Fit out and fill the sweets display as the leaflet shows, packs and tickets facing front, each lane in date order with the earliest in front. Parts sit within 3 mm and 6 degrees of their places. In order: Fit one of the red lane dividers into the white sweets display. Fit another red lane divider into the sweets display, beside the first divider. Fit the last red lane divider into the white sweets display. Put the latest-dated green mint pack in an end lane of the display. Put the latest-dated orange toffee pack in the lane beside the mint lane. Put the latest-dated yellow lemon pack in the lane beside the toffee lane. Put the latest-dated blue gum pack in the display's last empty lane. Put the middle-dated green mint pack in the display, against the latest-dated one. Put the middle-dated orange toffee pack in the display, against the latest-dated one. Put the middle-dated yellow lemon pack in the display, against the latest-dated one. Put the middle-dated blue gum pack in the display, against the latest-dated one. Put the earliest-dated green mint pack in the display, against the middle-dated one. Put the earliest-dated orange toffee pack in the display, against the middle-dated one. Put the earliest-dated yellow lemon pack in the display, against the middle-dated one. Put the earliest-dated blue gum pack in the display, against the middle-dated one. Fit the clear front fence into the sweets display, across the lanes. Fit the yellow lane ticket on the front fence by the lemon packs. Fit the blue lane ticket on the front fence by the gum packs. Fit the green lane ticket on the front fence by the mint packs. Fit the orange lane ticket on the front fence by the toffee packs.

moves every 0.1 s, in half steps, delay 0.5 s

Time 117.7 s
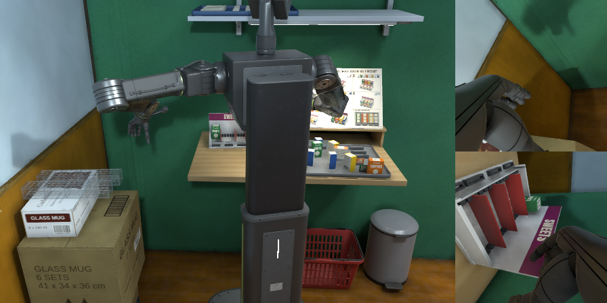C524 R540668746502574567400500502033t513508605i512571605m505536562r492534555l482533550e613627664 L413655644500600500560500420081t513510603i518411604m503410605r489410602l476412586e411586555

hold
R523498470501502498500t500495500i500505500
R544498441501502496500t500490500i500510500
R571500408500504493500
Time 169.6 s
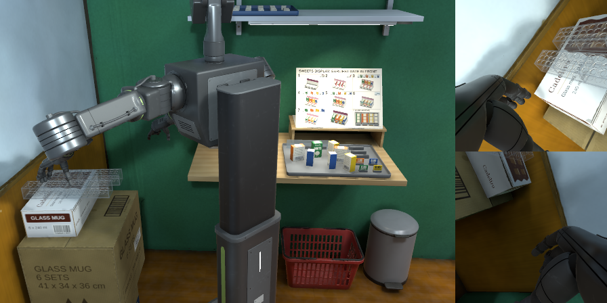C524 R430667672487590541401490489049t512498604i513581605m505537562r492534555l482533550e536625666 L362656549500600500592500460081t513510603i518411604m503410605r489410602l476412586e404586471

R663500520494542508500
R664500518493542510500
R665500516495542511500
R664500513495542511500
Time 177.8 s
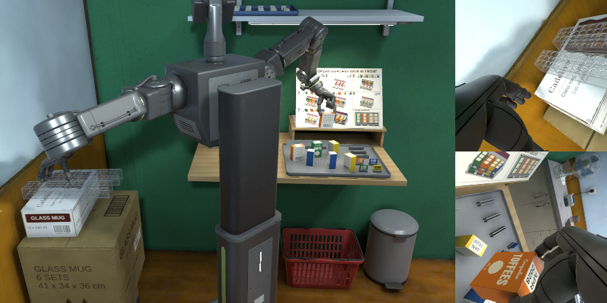C524 R606645693505589455596508527036t512506604i512571605m505538553r491536547l482535542e579551652 L362655549500600500592500460081t513510603i518411604m503410605r489410602l476412586e404586471

R365500580494402520500
R368500571491402518500
R374500555490402515500
R378498542492402512500
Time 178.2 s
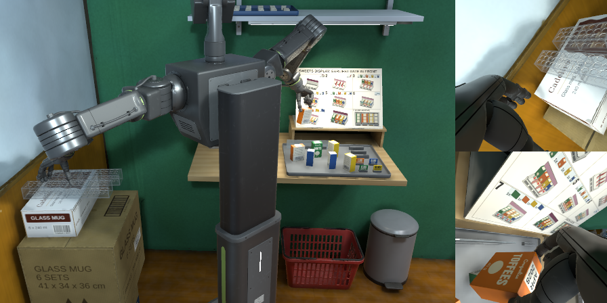C524 R584645708518590461567517572036t512506604i512571605m505538553r491536547l482535542e579553653 L362655549500600500592500460081t513510603i518411604m503410605r489410602l476412586e404586471

R374498527502400504500
R370498514513398499500
R370500497523396498500
R373500485526394501500
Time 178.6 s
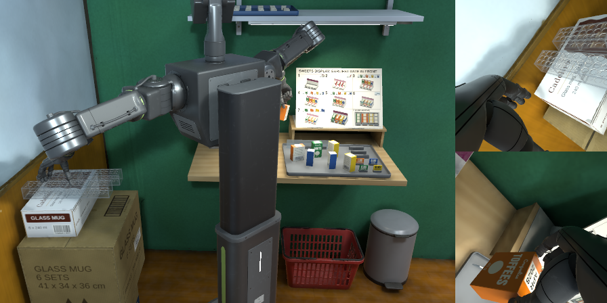C524 R562645721529591469518526595036t512506604i512571605m505538553r491536547l482535542e579561657 L362655549500600500592500460081t513510603i518411604m503410605r489410602l476412586e404586471

R376500473527394503500
R382500467526394508500
R386500462526394512500
R391502461524396514500e495494504
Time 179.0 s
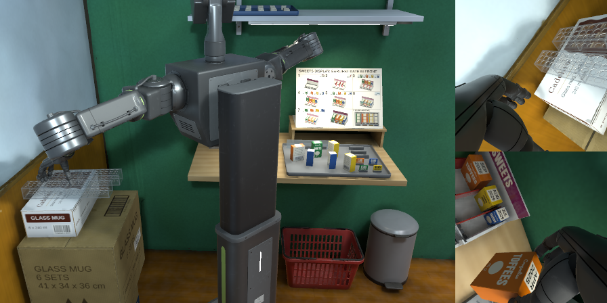C524 R545645726538591485471527592036t512506604i512571605m505538553r491536547l482535542e579568659 L362655549500600500592500460081t513510603i518411604m503410605r489410602l476412586e404586471

R404510467521404516500
R418518474518414517500e488518514
R437532489513434516500e511602498
R465550506e521672480
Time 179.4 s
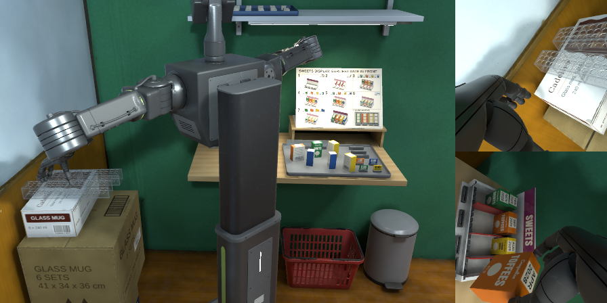C524 R522645724534590526419515557036t512506604i512571605m505538553r491536547l482535542e579570659 L362655549500600500592500460081t513510603i518411604m503410605r489410602l476412586e404586471

R481568514
R492580519
R494588520502498501500
R492590519
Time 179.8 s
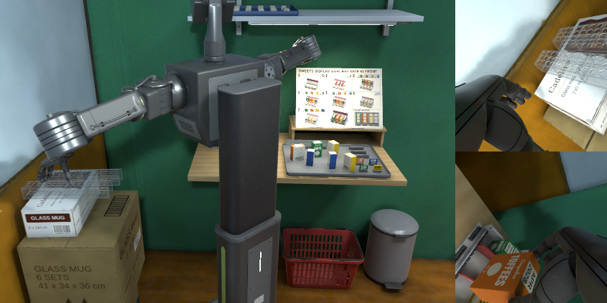C524 R505647720508588547400504508036t512506604i512571605m505538553r491536547l482535542e578574660 L362655549500600500592500460081t513510603i518411604m503410605r489410602l476412586e404586471

R494568513
hold
R502514501t499514499i502485499
hold
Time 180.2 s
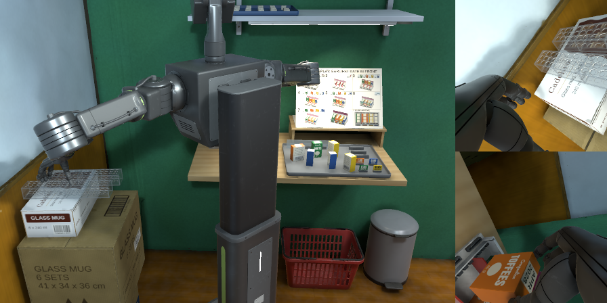C524 R502658723499587549400500497036t512506604i512571605m505538553r491536547l482535542e579602657 L362655549500600500592500460081t513510603i518411604m503410605r489410602l476412586e404586471

hold
hold
hold
R504500522492504509500
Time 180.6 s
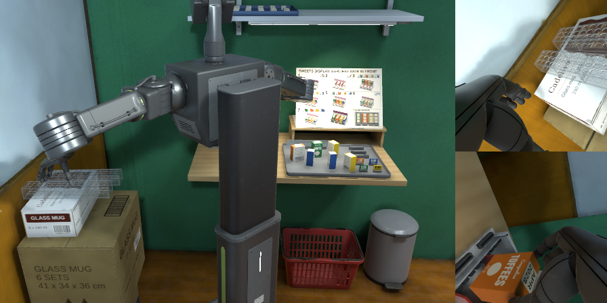C524 R501668725498587550400500496036t512506604i512571605m505538553r491536547l482535542e575610656 L362655549500600500592500460081t513510603i518411604m503410605r489410602l476412586e404586471

R506502545483506518500t502514500
R505514561485504519500
R500526565
R498542554
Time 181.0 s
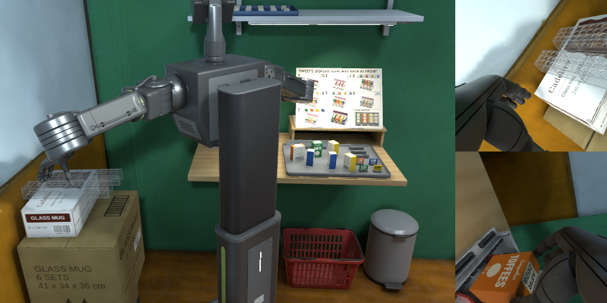C524 R501669725499587550400500496036t511506604i514571605m505538553r491536547l482535542e575610656 L362655549500600500592500460081t513510603i518411604m503410605r489410602l476412586e404586471

R496552538500500500500
R498548521
R498538511501500496500
Rt502515499i500486499
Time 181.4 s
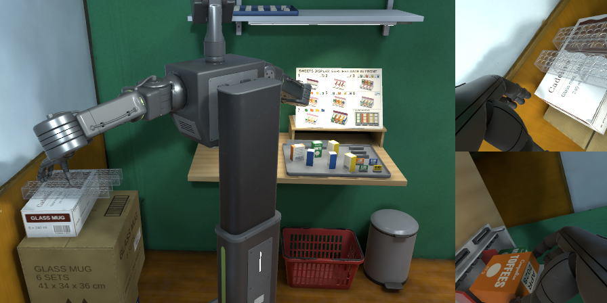C524 R501670732493590544400493499036t512506605i514571605m505538553r491536547l482535542e569617657 L362655549500600500592500460081t513510603i518411604m503410605r489410602l476412586e404586471

R498510499
hold
R501502498
hold
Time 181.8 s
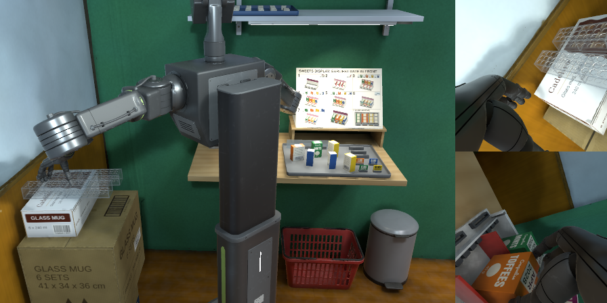C524 R501678738492590543400491499036t512506605i514571605m505538553r491536547l482535542e560623659 L362655549500600500592500460081t513510603i518411604m503410605r489410602l476412586e404586471

hold
Rt501507500i500493500
Rt500499500i500499500
Ri500501500
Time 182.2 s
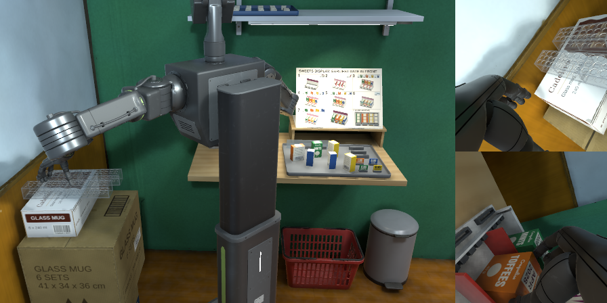C524 R500680739493590543400493499036t511506605i513571605m505538553r491536547l482535542e559623659 L362655549500600500592500460081t513510603i518411604m503410605r489410602l476412586e404586471

Rt500498500i500501500
Rt500498500i500502500
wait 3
R501490498
R501478498
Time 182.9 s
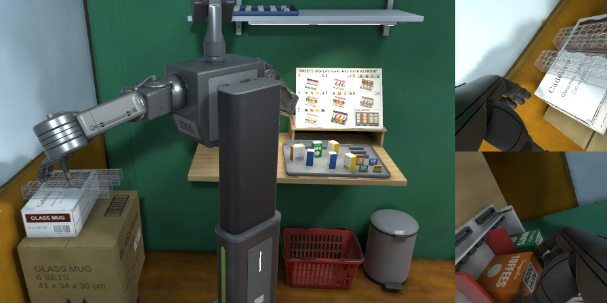C524 R501680739493590543400493499039t511504605i513574605m505538553r491536547l482535542e559624659 L362655549500600500592500460081t513510603i518411604m503410605r489410602l476412586e404586471

R512462493500504500500
R528452483498508499500
R560456471494516498500t501500500i500501500m500499503r500499502l500499501
R598472457490524501500m500500505r500498505l500498504
